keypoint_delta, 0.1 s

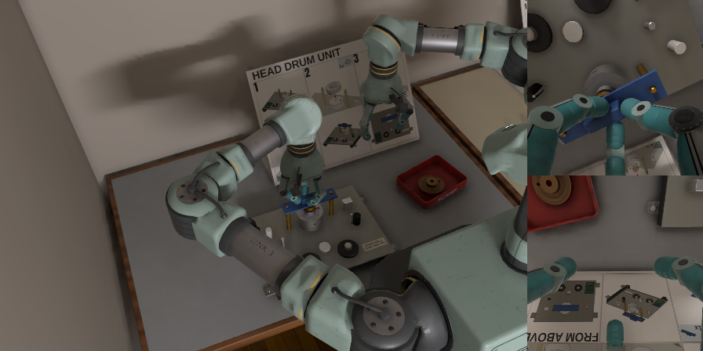R 196 891 1005, 0 100 0, -98 0 19, 80, tips 0 -48 146, 42 24 146, -42 24 147. L 8 943 835, 0 100 0, -94 0 -33, 15, tips 0 15 145, 14 -7 146, -14 -7 146. Base. Camera 1066, -6 72 69, 100 9 0

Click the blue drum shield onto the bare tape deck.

R500500500504501499495501501t500500500i500500500m500500500 L493482498493499496506500501t500506499i504498499m496498499 B500500500
